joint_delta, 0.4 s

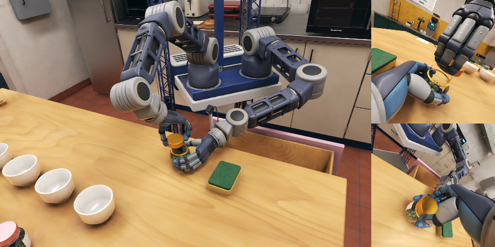R joints 42 52 14 63 12 96 -142, 655 -389 999, 0 0 -100, -34 94 0, 46, tips 12 11 104, 18 69 105, 3 70 105, -11 63 102. L joints 6 97 81 90 9 -14 -24, 660 -383 937, -33 -90 -28, -94 34 0, 58, tips 13 -3 104, 18 -74 106, 3 -74 105, -11 -75 102. Torso joints 543. Camera 1257 -499 1456, -81 20 -56, 29 96 -7

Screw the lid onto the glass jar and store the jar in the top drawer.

R494497502509503492506485t502538488i499476494m501486496r500496499 L500500500500501500500495t500492500i500503500m500502500r500500500
